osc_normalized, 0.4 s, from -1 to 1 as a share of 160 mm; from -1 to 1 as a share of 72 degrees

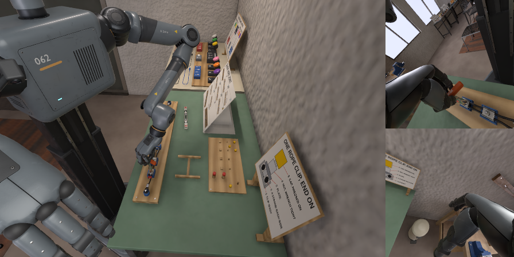R 476 -282 532, 0 0 -100, 100 0 0, 96, tips 17 -13 122, 29 106 123, 6 107 125, -18 107 121. L 266 67 133, 2 0 -100, 27 96 0, 9, tips 17 -34 123, 25 -61 124, 6 -57 124, -13 -42 57. Base. Camera 671 -299 794, -34 65 -68, 88 47 2

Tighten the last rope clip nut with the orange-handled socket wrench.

[0.000, 0.000, 0.000, 0.000, 0.000, 0.000, -1.00, 0.000, 0.000, 0.000, 0.000, 0.000, 0.000, 0.000, 0.000, 0.000, 0.000, 0.000, 0.000, 0.005, 0.006, -0.001, 0.007, 0.001, -0.398, 1.00, 0.000, 0.000, 0.000, 0.000, 0.000, 0.000, 0.000, 0.000, 0.000, 0.000, 0.000, 0.000, 0.000, 0.000, 0.000]
